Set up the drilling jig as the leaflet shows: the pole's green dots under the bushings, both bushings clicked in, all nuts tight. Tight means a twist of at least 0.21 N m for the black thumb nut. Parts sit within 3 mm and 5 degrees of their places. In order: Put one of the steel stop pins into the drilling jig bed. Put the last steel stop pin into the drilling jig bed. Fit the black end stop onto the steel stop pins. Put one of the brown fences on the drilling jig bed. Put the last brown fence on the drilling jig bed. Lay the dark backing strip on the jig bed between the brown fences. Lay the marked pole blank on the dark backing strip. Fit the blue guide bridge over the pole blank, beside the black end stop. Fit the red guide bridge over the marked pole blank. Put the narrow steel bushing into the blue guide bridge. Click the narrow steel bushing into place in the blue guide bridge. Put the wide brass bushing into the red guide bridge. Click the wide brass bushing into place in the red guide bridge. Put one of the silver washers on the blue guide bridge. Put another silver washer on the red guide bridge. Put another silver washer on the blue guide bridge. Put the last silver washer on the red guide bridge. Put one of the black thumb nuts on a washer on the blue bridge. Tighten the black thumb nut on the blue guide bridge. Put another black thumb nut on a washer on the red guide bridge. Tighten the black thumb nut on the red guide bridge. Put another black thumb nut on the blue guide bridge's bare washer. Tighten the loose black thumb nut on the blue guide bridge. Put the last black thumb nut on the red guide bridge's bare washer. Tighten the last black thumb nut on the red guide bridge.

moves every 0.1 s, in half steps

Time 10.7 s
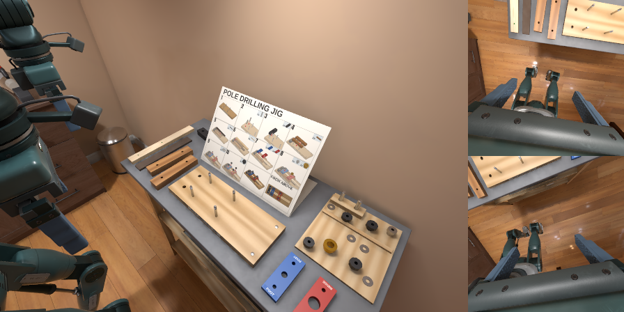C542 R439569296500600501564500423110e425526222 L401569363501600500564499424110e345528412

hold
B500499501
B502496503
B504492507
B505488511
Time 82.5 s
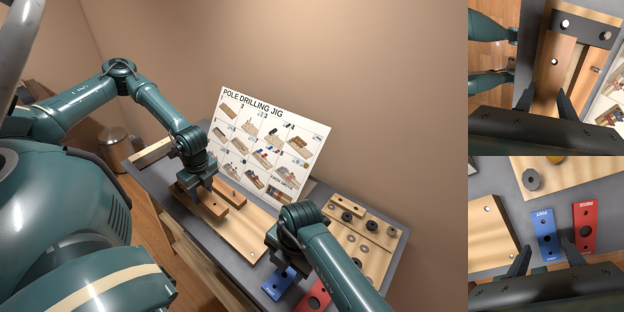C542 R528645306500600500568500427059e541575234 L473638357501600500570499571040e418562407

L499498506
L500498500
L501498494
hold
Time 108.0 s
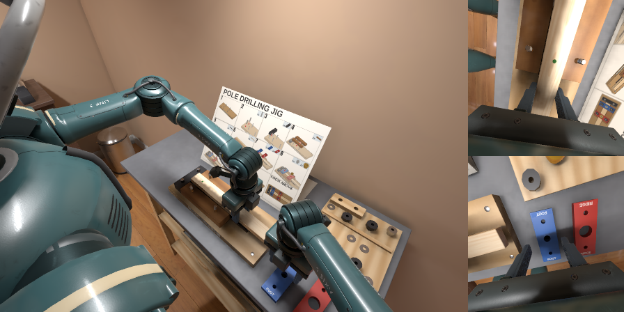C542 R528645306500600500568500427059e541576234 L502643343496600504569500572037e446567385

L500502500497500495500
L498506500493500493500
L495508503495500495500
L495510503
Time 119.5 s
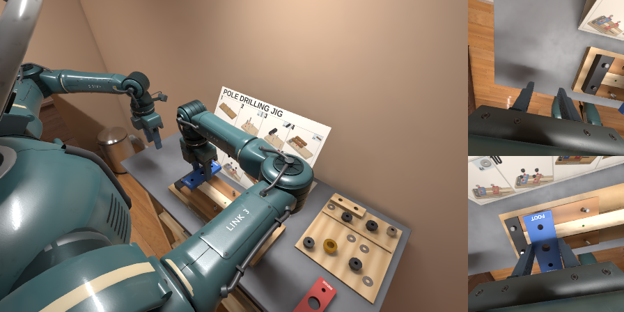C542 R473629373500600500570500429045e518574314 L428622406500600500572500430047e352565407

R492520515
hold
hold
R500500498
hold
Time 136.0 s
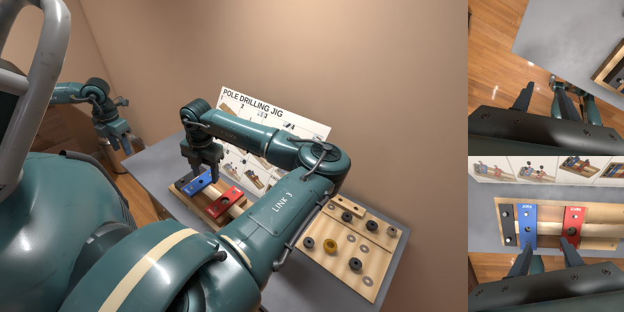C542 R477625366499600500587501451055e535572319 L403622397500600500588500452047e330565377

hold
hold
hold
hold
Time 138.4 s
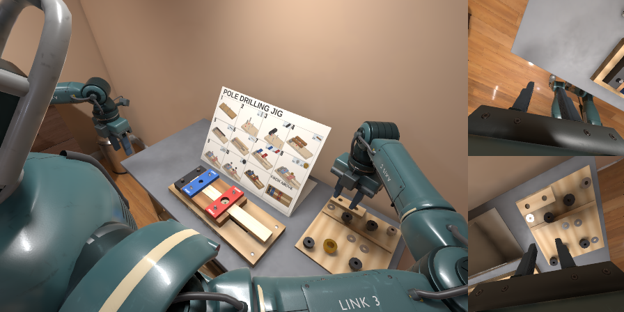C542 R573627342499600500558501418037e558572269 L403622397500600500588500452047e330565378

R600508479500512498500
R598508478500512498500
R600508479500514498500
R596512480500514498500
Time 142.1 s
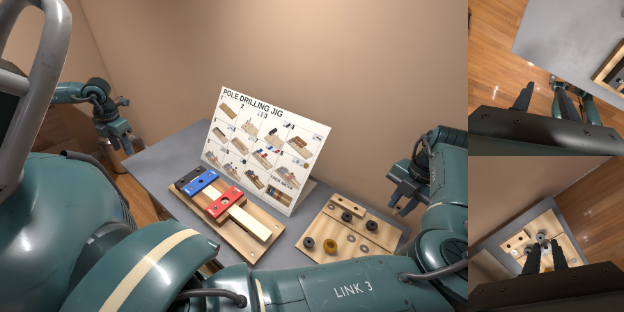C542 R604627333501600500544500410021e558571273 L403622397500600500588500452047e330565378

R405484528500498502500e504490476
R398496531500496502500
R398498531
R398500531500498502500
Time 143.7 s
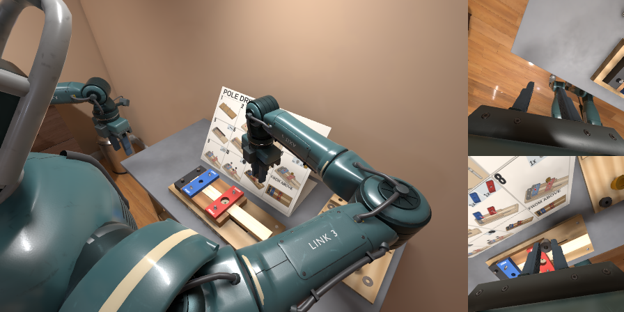C542 R513621362500600499551499414021e550571298 L403622397500600500588500452047e330565378

R400500531
R400498531500498502500
R402498532500498502500e449492567
R400498531500496500500
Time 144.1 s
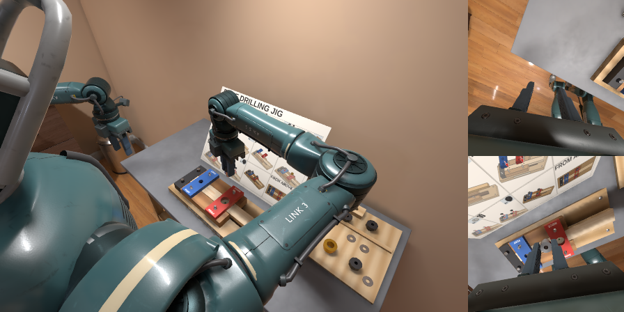C542 R491621369500600499553499415021e540570314 L403622397500600500588500452047e330565378

R402502530
R417520526502498500500
R434538520
R462548510
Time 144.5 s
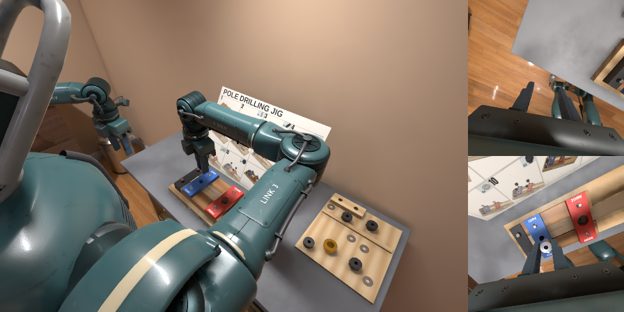C542 R472626375501600499554499416021e527572325 L403622397500600500588500452047e330565378

R485548504
R498528502
R500508500
hold
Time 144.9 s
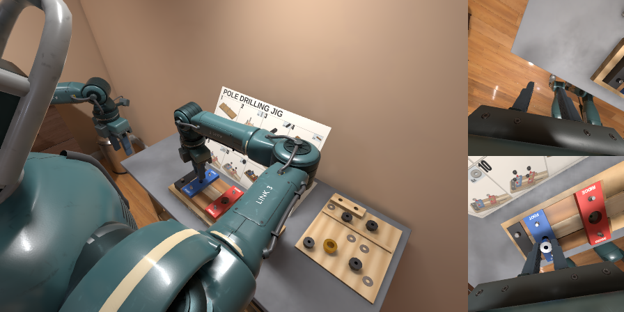C542 R470632376500600500554500416021e526575326 L403622397500600500588500452047e330565378

hold
hold
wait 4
R500510502
R500520502498498502500
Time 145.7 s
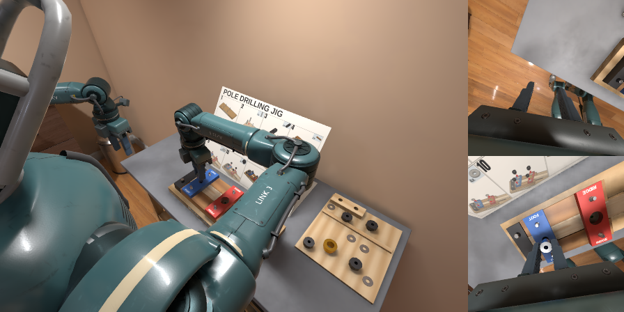C542 R470634376500600499554499416021e526576326 L403622397500600500588500452047e330565378

R498520502
R498514502
R500510500
R500508500
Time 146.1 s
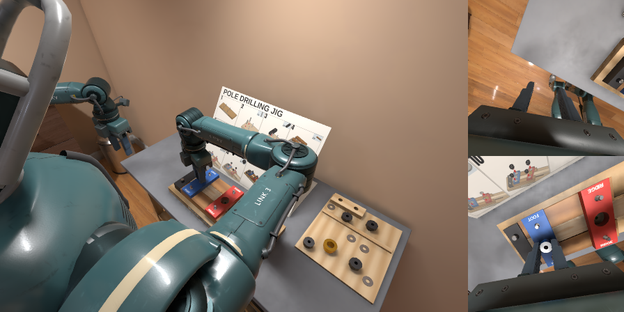C542 R470637376500600499555499416021e525578326 L403622397500600500588500452047e330565378

hold
R500502500
hold
hold
R500506500
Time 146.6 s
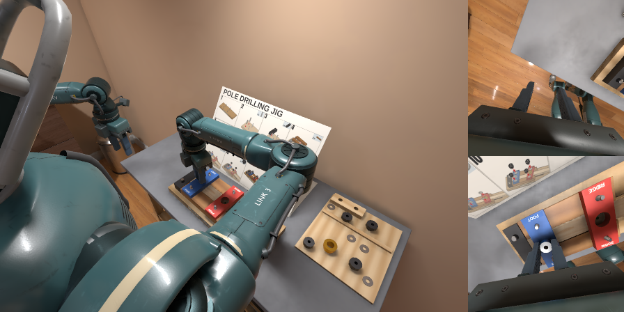C542 R470637376500600499555499416021e525578326 L403622397500600500588500452047e330565378

R500512500
R500510500
hold
hold
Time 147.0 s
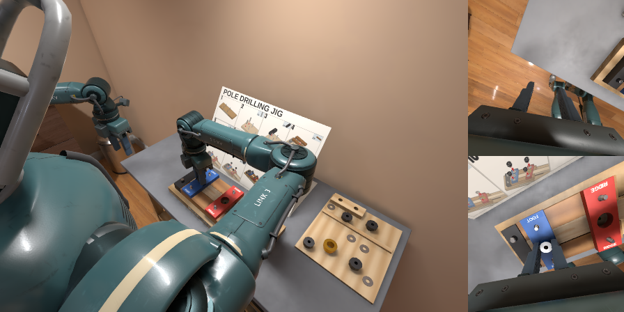C542 R470639376500600499555499416021e525579326 L403622397500600500588500452047e330565378

R500500500500500500510
R500500500500500500507
hold
hold
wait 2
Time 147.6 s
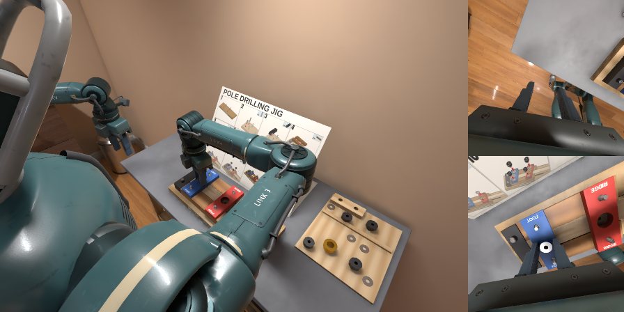C542 R470639376500600499555499416028e525579326 L403622397500600500588500452047e330565378

R500490500
R500480500
R500484500
R500494500
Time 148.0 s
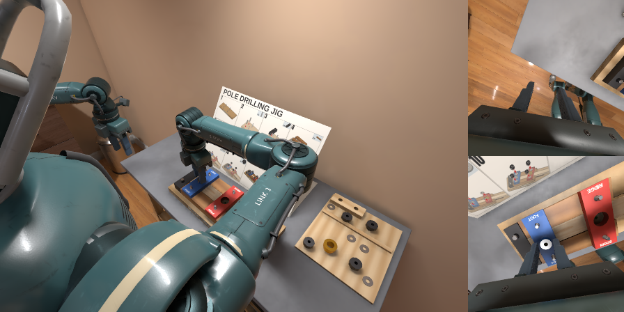C542 R470636376500600499555499416028e525577326 L403622397500600500588500452047e330565378

hold
hold
R500500500500500500485
hold
hold
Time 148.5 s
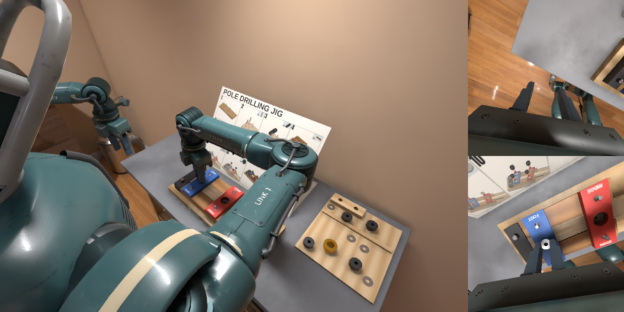C542 R470636376500600499555499416013e525577326 L403622397500600500588500452047e330565378

hold
hold
hold
R500508500
R500518500
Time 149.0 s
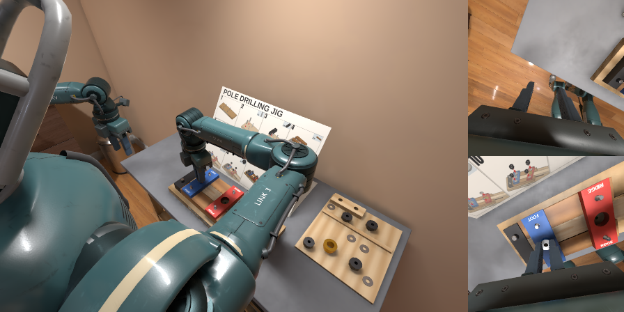C542 R470637376500600499555499416013e525578326 L403622397500600500588500452047e330565378

R500522500
R500528500
R500530500
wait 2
R500520500
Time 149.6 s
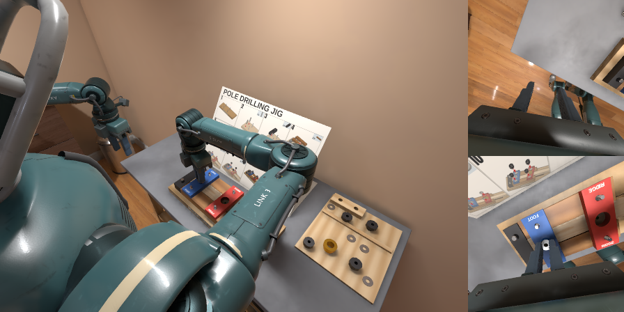C542 R470637376500600499555500416013e525578326 L403622397500600500588500452047e330565378

R500512500
R500504500
R500496500
hold
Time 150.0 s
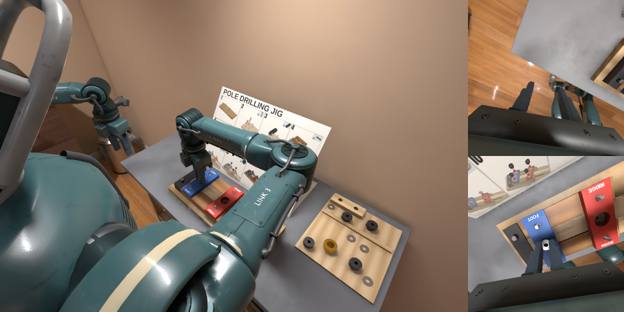C542 R470637376500600499555499416013e525578326 L403622397500600500588500452047e330565378

hold
hold
hold
R500500500500500500518
hold
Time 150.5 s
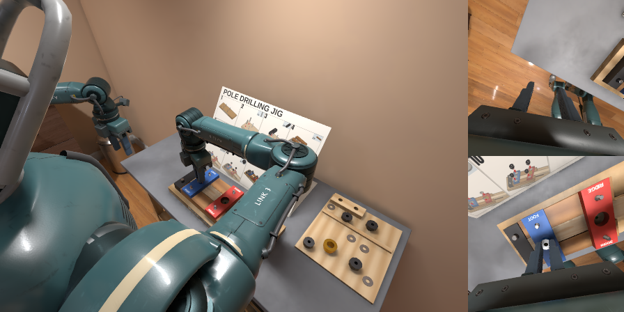C542 R470637376500600499555499416018e525578326 L403622397500600500588500452047e330565378

hold
hold
hold
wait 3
R500510500
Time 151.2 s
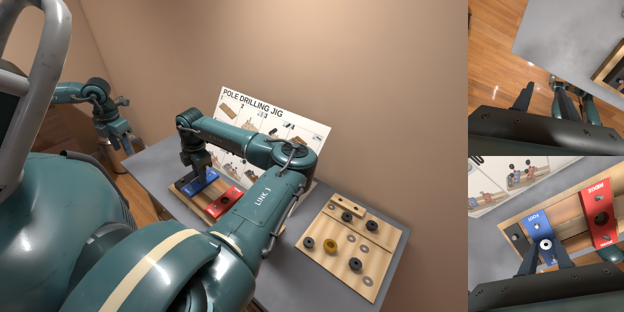C542 R470637376500600499555499416031e525577326 L403622397500600500588500452047e330565378

R500518500
hold
R500504500
hold
hold
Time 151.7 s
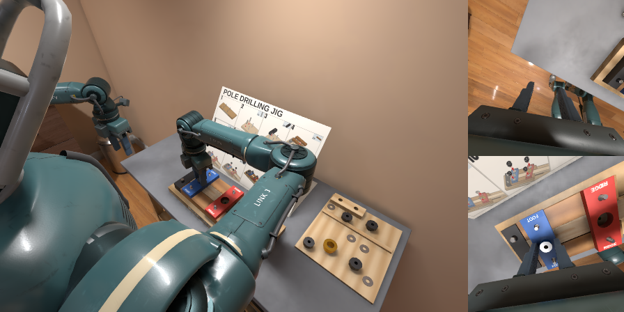C542 R470639376500600499555499416031e525579326 L403622397500600500588500452047e330565378

R500500500500500500469
hold
hold
hold
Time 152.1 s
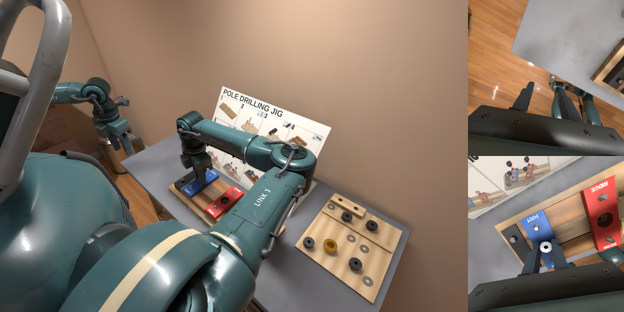C542 R470639376500600499555499416021e525579326 L403622397500600500588500452047e330565378

hold
hold
R500496500
R500494500
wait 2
R500498500
hold
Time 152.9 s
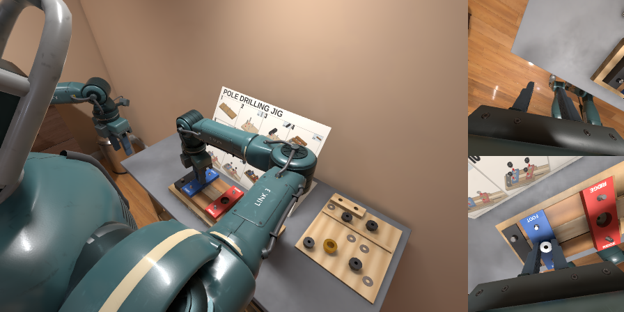C542 R470638376500600499555499416021e525578326 L403622397500600500588500452047e330565378

hold
hold
R500504500
R502508500
hold
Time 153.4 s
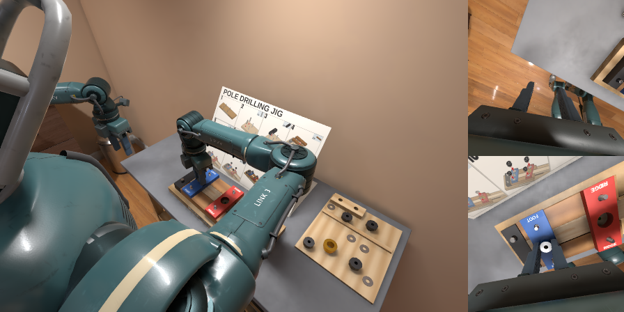C542 R470639376500600499555499416021e525579326 L403622397500600500588500452047e330565378

hold
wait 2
R500502500500500500511
hold
hold
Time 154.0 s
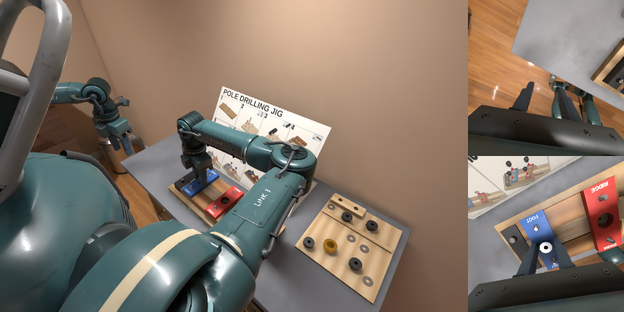C542 R470639376500600499555499416032e525579326 L403622397500600500588500452047e330565378

R500500500
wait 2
R502474498
R509450495500500500517
R535448481500498500500
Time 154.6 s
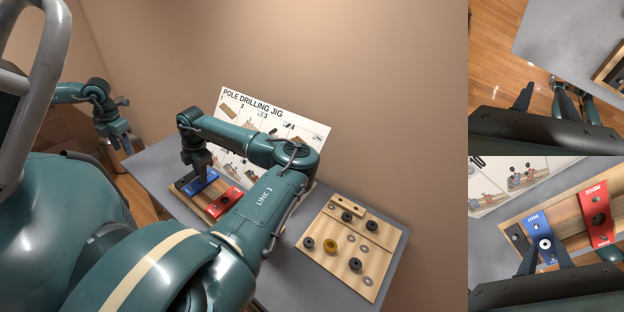C542 R471634376500600499555499416037e526576326 L403622397500600500588500452047e330565378

R562460467500494500500
R580484455500494500500
R584504452498494500500
R586514450498494500500
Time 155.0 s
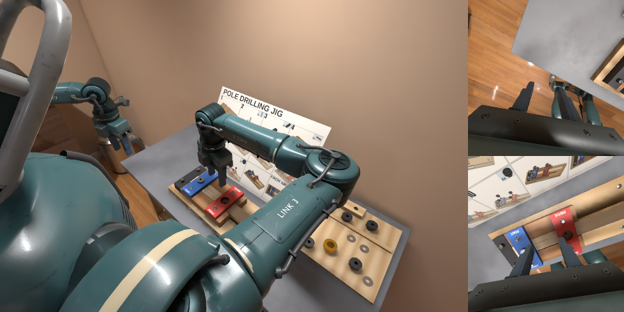C542 R487629367500600499558499419049e539574314 L403622397500600500588500452047e330565378

R586514450500494500500
R588514451500494500500
R588514451500494500500
R586514450500494500500
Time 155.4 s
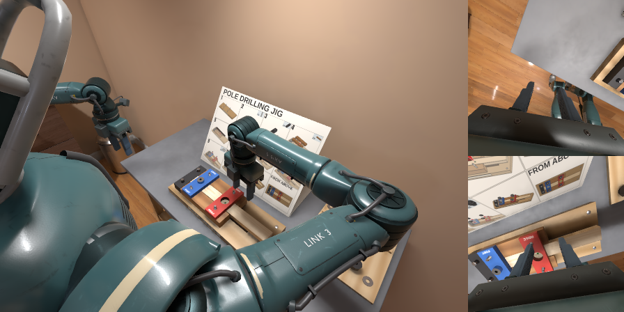C542 R504632357499600499562500421049e551575295 L403622397500600500588500452047e330565378

R586514452498494500500
R586514452498494500500
R588514451500494500500
R588514451500494500500
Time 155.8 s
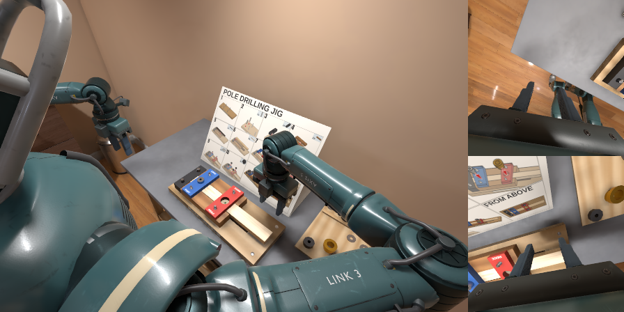C542 R526636344499600499566500425049e557575276 L403622397500600500588500452047e330565378

R586514452500494498500
R588514453500494498500
R588514453500494500500
R586514452500496500500e498488443
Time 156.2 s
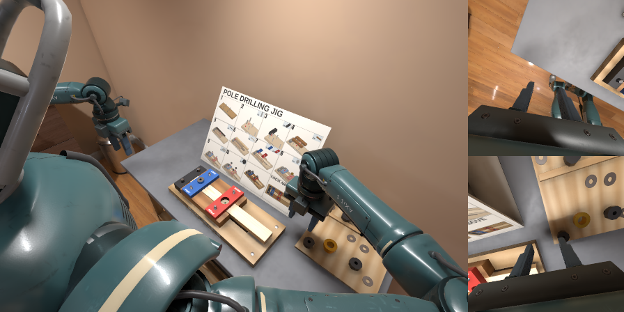C542 R544638334500600500569500428049e558575260 L403622397500600500588500452047e330565378

R584512454500496500500
R568510462500496500500
R549508471500496498500
R526504486
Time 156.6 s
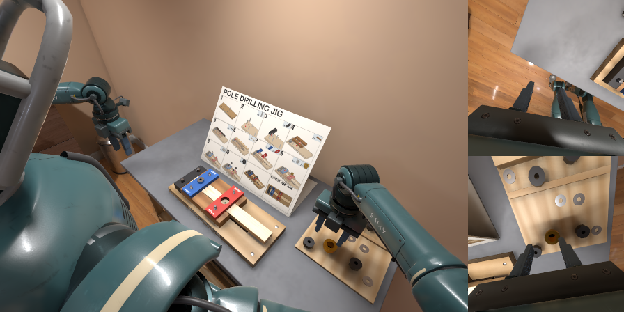C542 R561641324500600500572500430049e557573251 L403622397500600500588500452047e330565378

hold
hold
hold
hold
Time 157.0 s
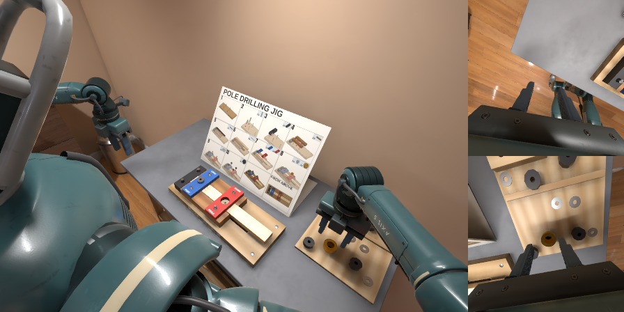C542 R562641324500600500572500430049e557573250 L403622397500600500588500452047e330565378

R501518496
R503536492
R503542492500502502500
R501536496
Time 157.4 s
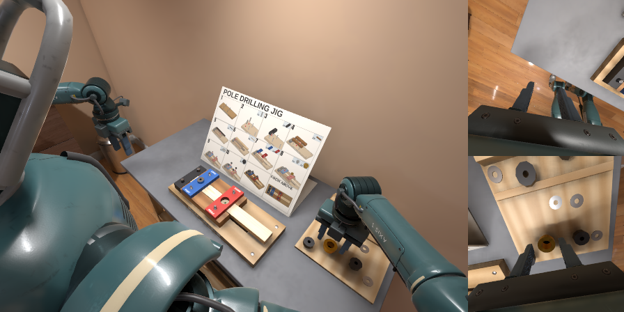C542 R563648322499600500571500430049e557574250 L403622397500600500588500452047e330565378

R498520498
R500506500
hold
hold
R500500500500500500460
